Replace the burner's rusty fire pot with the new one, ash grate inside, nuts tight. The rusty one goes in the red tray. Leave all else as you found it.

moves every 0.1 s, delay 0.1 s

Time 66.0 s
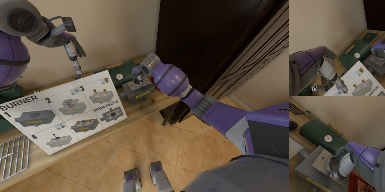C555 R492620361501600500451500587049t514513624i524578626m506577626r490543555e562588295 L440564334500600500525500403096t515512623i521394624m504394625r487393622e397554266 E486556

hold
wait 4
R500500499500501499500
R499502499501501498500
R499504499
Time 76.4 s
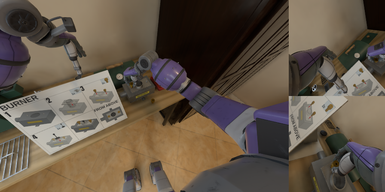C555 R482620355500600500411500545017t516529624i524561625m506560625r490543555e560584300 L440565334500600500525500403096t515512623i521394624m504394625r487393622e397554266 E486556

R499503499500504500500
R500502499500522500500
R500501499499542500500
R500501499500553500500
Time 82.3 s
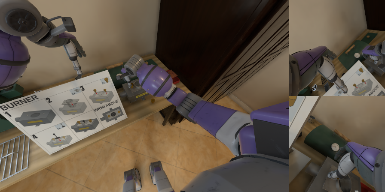C555 R476621361500600499452500588046t522510625i524572625m506571625r490540566e548588297 L440564334500600500525500403096t515512623i521394624m504394625r487393622e397554267 E486556

R516501506t491515498
R517501501t486512498
R516501497t483504499
R510502491t486494501
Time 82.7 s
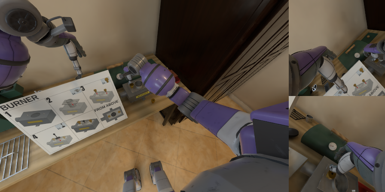C555 R479620363499600501453499588021t523535622i524572625m506571625r490540566e551588297 L440564334500600500525500403096t515512623i521394624m504394625r487393622e397554266 E486556

R504502488t491489502
R498502489t495486503
R495502490t499485503
R492502493t503487503
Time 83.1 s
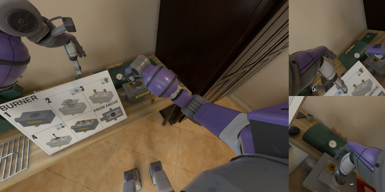C555 R481621360500600501452499588025t507531622i524572625m506571625r490540566e553589295 L440564334500600500525500403096t515512623i521394624m504394625r487393622e397554266 E486556

R490501496t508491502
R489500500t510496501
R489500503t511501501
R491500508t510505500
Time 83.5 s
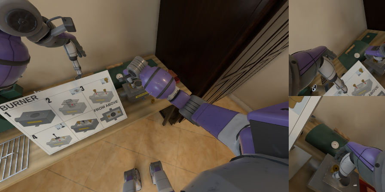C555 R478621358500600500452500588043t508514625i524572625m506571625r490540566e550590295 L440564334500600500525500403096t515512623i521394624m504394625r487393622e397554267 E486556

R495500512t508510500
R501500513t504513499
R506500513t500516499
R512499511t495516498
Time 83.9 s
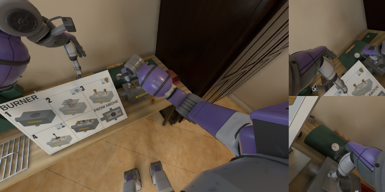C555 R476621361500600500452500588044t523512625i524572625m506571625r490540566e548588297 L440564334500600500525500403096t515512623i521394624m504394625r487393622e397554267 E486556

R516500506t492513498e513498503
R517500501t489510499
R516500497t485503500
R511502492t485494502
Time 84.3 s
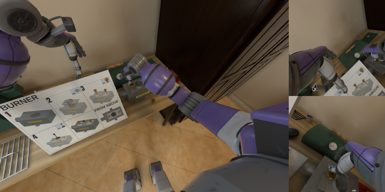C555 R479620363499600501452499588022t528534621i524572625m506571625r490540566e551588298 L440564334500600500525500403096t515512623i521394624m504394625r487393622e398554267 E486556

R505503488t484487502
R500503488t487481504
R496503489t493478504
R492503492t500480503
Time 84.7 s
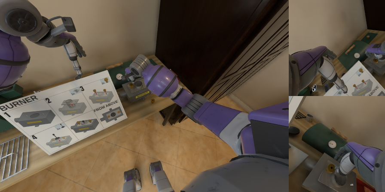C555 R481620360499600501452499588021t507535621i524572625m506571625r490540566e553589296 L440564334500600500525500403096t515512623i521394624m504394625r487393622e397554266 E486556

R489501496t505486502
R490500500t507493501
R491500503t509499501
R494500503t508504501
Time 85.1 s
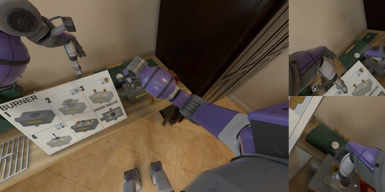C555 R478621358500600500452500588044t508512624i524572625m506571625r490540566e551589296 L440564334500600500525500403096t515512623i521394624m504394625r487393622e397554267 E486556

Rt506508500
R500500501t505511500
Rt503513499
Rt502513499
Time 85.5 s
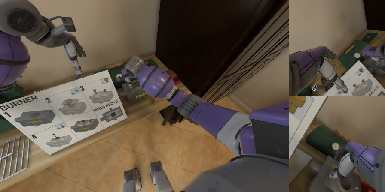C555 R476621358500600500452500588044t516512625i524572625m506571625r490540566e549589296 L440564334500600500525500403096t515512623i521394624m504394625r487393622e397554267 E486556

Rt500513499
R501500502t499512498
R501500504t497511498
R501500507t496509498
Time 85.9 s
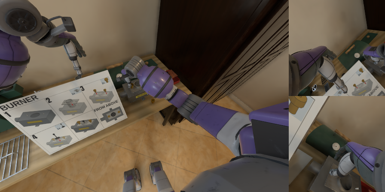C555 R476621358500600500452500588036t519521625i524572625m506571625r490540566e549589296 L440564334500600500525500403096t515512623i521394624m504394625r487393622e397554267 E486556

R501500508t495508499
R502500509t493506499
R504500508t492503499
R506500507t491501499
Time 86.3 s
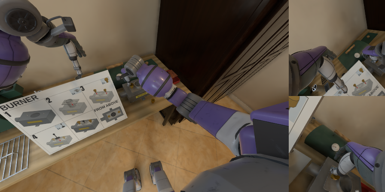C555 R475621360499600500452500588029t520528624i524572625m506571625r490540566e548588297 L440564334500600500525500403096t515512623i521394624m504394625r487393622e397554267 E486556

R507501506t491497500
R507501505t492494501
R508502503t493491501
R508502501t495489502
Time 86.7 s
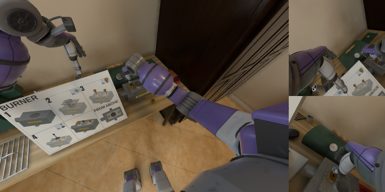C555 R477620363499600500452499588024t514532622i524572625m506571625r490540566e548587298 L440564334500600500525500403096t515512623i521394624m504394625r487393622e397554266 E486556

R509502500t496488502
R509502499t498487502
R507502497t500487502
R505502495t502488501
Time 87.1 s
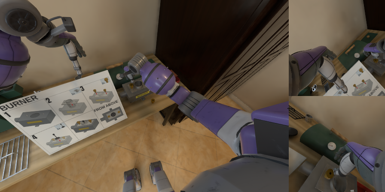C555 R479620364500600500452499588029t510527623i524572625m506571625r490540566e550587298 L440564334500600500525500403096t515512623i521394624m504394625r487393622e397554266 E486556

R505502494t504490501
R504501493t506493501
R502500494t507496501
R501500494t506500500
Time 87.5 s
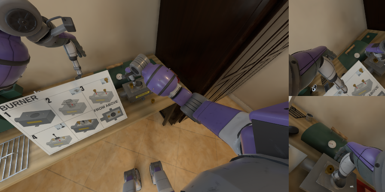C555 R481621362500600500452500588041t511515625i524572625m506571625r490540566e552588297 L440564334500600500525500403096t515512623i521394624m504394625r487393622e397554266 E486556

R500501494t505503500
R498501494t504505500
R496500496t502506500
R495500496t502506500
